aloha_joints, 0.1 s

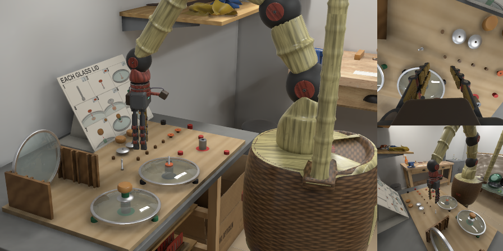R joints 6 25 18 104 0 34 -15, 570 -57 102, -1 0 -100, 16 -99 0, 58. Torso joints 257. Base. Camera -52 1391 772, 28 -89 -37, -95 -30 1
[0.107, 0.445, 0.306, 1.810, 0.002, 0.591, -0.268, 0.44, 0.257, 0.000, 0.000, 0.000]

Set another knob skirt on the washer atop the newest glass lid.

[0.140, 0.547, 0.278, 1.677, -0.001, 0.639, -0.508, 0.44, 0.257, 0.000, 0.000, 0.000]
